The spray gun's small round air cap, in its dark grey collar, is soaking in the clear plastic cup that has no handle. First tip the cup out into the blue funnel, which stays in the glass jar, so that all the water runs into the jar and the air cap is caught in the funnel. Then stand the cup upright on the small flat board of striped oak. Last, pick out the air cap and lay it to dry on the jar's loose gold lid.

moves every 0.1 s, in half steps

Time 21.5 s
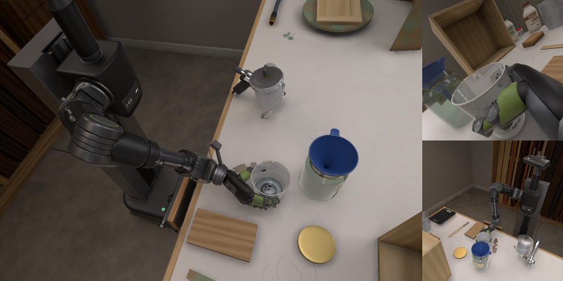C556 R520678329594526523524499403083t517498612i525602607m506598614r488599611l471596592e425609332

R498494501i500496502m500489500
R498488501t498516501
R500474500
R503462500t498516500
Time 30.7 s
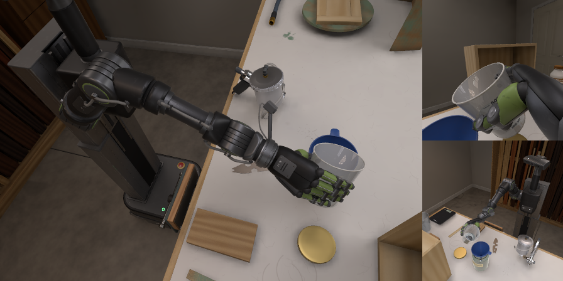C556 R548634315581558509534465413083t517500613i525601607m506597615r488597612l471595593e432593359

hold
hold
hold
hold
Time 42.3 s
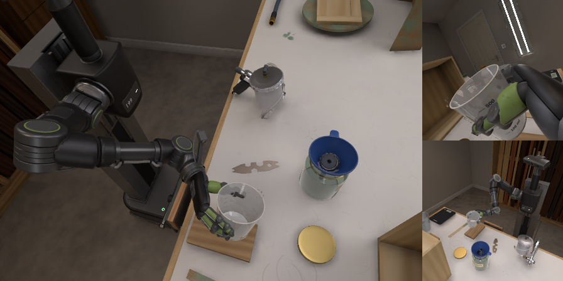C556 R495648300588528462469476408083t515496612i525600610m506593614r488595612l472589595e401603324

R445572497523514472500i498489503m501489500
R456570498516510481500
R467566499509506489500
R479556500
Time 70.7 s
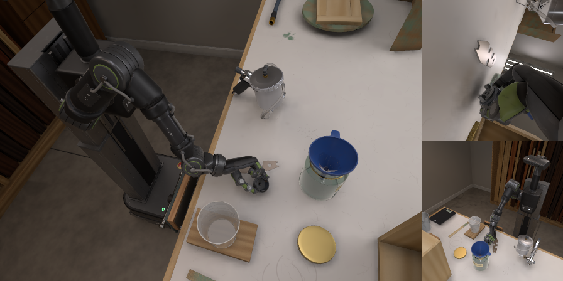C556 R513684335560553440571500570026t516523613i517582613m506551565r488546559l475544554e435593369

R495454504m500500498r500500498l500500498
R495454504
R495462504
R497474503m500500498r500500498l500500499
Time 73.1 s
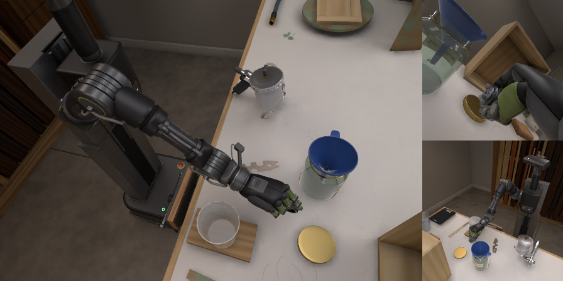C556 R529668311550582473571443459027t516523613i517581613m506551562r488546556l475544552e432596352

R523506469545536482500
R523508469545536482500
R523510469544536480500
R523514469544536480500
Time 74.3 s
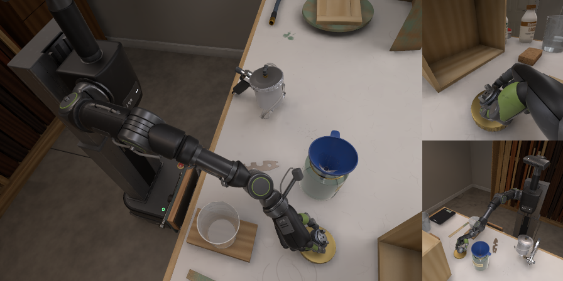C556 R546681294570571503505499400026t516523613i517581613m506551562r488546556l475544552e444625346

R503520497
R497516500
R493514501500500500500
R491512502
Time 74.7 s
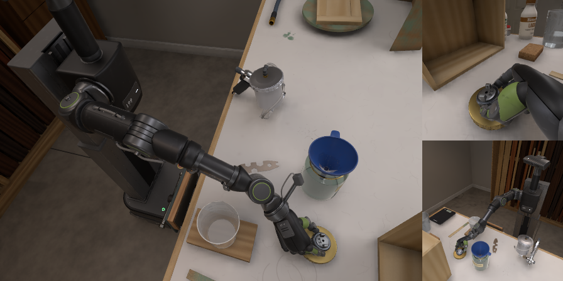C556 R547685292571571502503500400026t516524613i517581613m506551562r488546556l475544552e444630346

R491506502t502510498i501490500r500501499l500501500
R493502504
hold
hold
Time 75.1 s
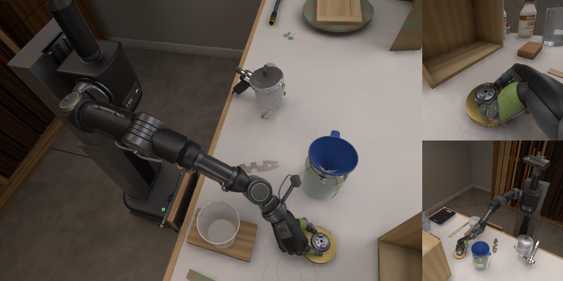C556 R545687292571571502503500400024t517525613i517580613m506551562r488547556l474545551e444628346

hold
hold
R497500503
hold
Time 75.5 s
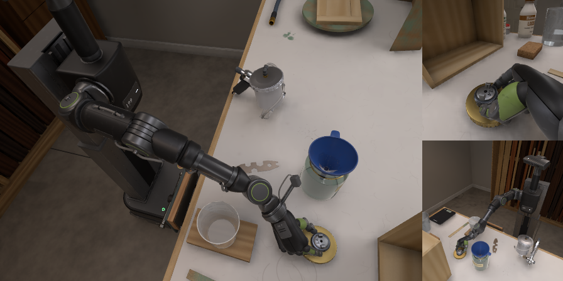C556 R545687292571571503503500400024t518525613i517580613m506551562r488547556l474545551e444628346

Rt499510498i501490500r500501499l500501499
hold
hold
Rt499512498i501488500
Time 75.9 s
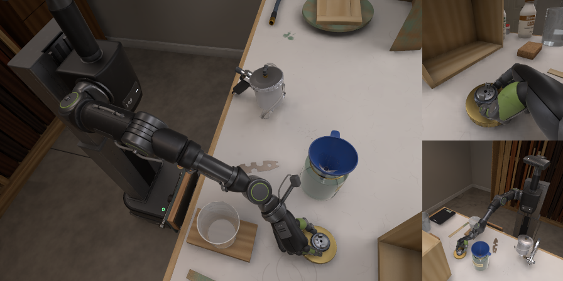C556 R545687292571571502503500400024t517525613i517580613m506551562r488548555l474546550e444628346

hold
hold
R500502503
hold
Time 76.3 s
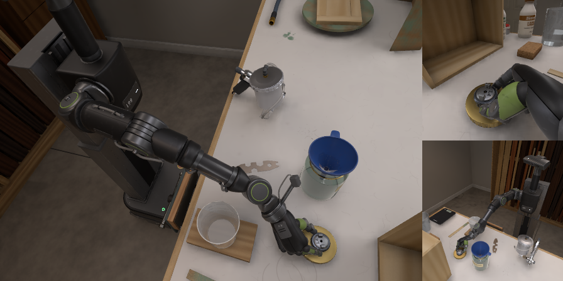C556 R545687292571571502503500400024t517525613i517579613m506551562r488548555l474546550e444628346

hold
hold
hold
hold
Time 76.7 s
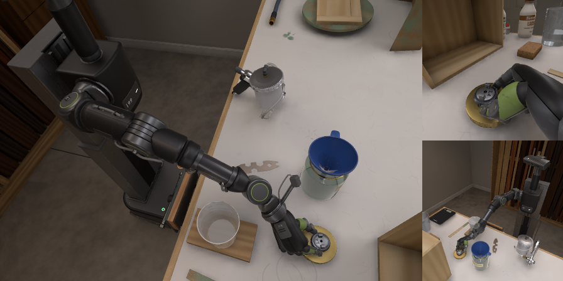C556 R545687292571571503503501400024t517525613i517579613m506551562r488548555l474546550e444628346

hold
hold
hold
hold
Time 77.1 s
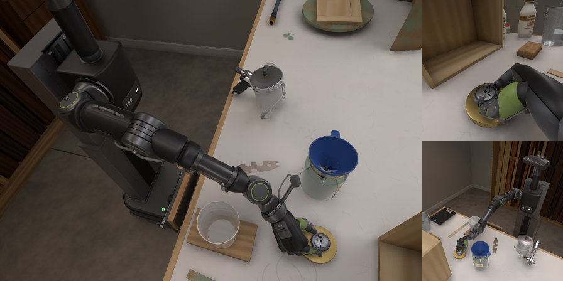C556 R545687292571571503503501400024t517525613i517579613m506551562r488548555l474546550e444628346

hold
hold
Rt499509498i501492500
Rt499503499i500497500
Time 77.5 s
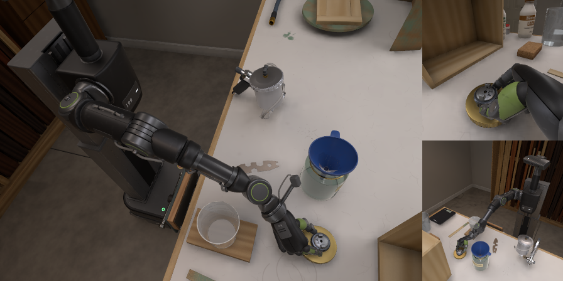C556 R545687292571571503503501400024t517525613i517579613m506551562r488548555l474546550e444628346

Rt500499500i500501500
Rt500499500i500501500
Rt500498500i500502500
Rt499497500i499502500
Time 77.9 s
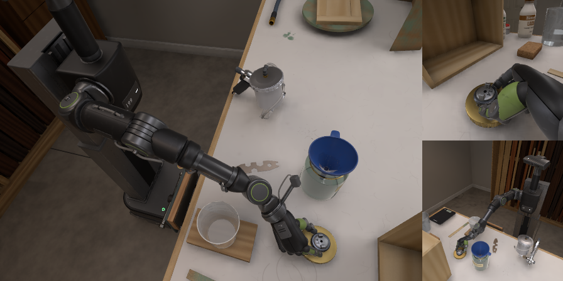C556 R545687292571571503503501400026t518523613i517581613m506551562r488548555l474546550e444628346

Rt499492500i499505499m500500501r500500501l500500501
Rt498487500i499508499m500501503r500497503l501498502
Rt498486500i500506499m500499505r500499504l500499503
Rt497488500i500503500m500498505r500499506l500499505
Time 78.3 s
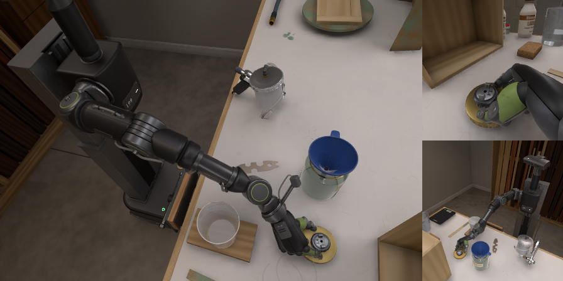C556 R545687292571571503503501400035t518517613i516585612m506551564r488547557l475545552e444628346

Rt497491499i500501500m500499505
Rt497494499m500500504r500500504
Rt497496499m500500502l500499502
R497492503t499502500m500501502
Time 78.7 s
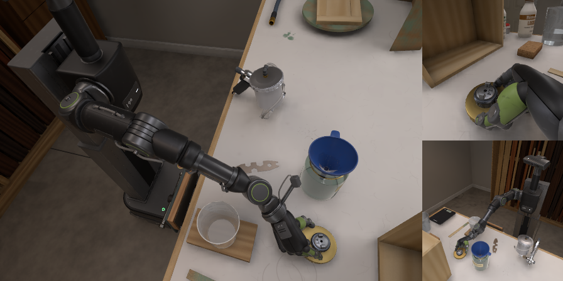C556 R545687292571571503503501400045t516507613i517587612m506549570r488546563l474544556e444629346

R495486504t499504501r500500501
R494474502t500505501l500500501
R491466502
R482454500t501502500
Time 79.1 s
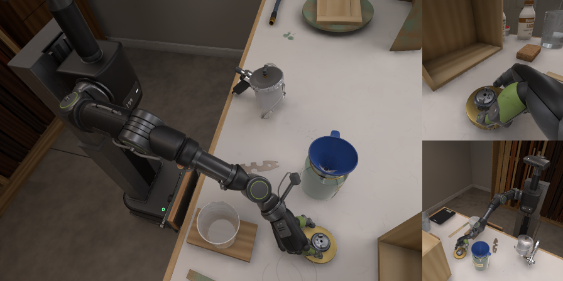C556 R544683292571571502503500400041t515512613i517587612m506550571r488546564l474544558e443624346

R472446501
R462434502
R453430504e466420506
R450428504
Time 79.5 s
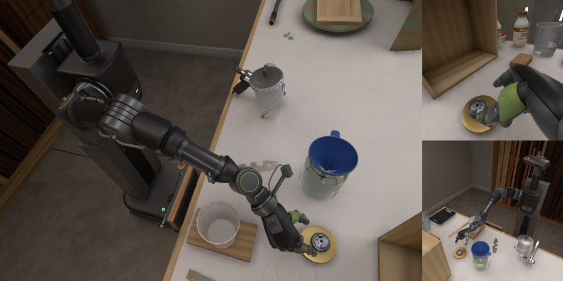C556 R538672292571571502503500400040t516512613i517587612m506550571r488546564l474544558e437609346

R454432502
R466448503
R477464501
R489482502
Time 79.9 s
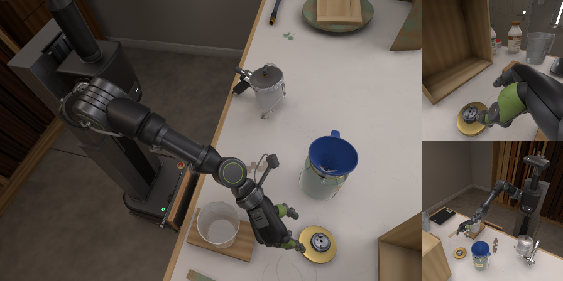C556 R530659292571571502503500400040t516512613i517587612m506550571r488546564l474544558e430599346

hold
hold
hold
hold
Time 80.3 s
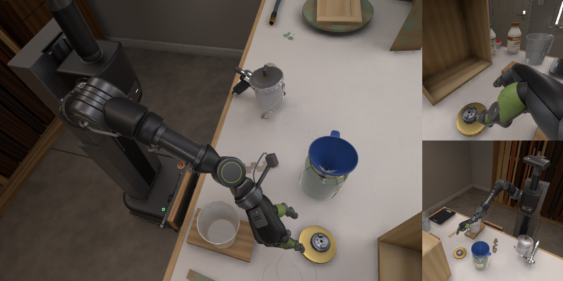C556 R529659292571571502503500400040t516512613i517587612m506550571r488546564l474544558e429598346

hold
hold
hold
hold
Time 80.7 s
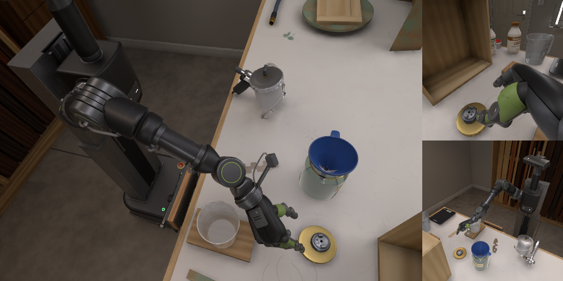C556 R529659292571571502503500400040t516512613i517587612m506550571r488546564l474544558e429598346

hold
hold
hold
hold
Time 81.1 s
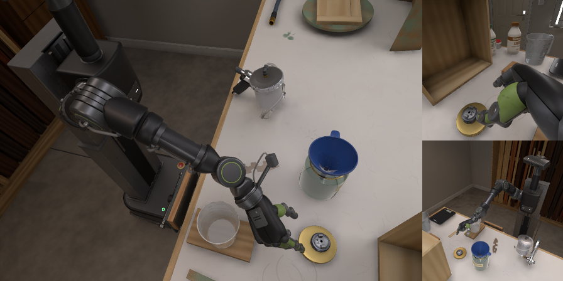C556 R529659292571571502503500400040t516512613i517587612m506550571r488546564l474544558e429598346

hold
hold
hold
hold
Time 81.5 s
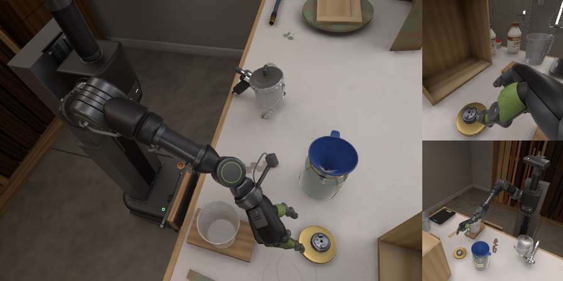C556 R529659292571571502503500400040t516512613i517587612m506550571r488546564l474544558e429598346

done
